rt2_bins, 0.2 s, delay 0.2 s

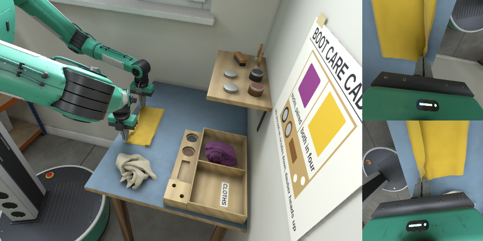R 468 -16 32, 1 -1 -100, 95 -32 1, 2. L 545 223 30, -1 1 -100, -95 32 1, 2. Base. Camera 577 -695 731, 15 73 -66, 99 -14 7

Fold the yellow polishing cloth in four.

0 133 125 140 128 128 128 251 133 127 141 128 128 128 255 128 128 128
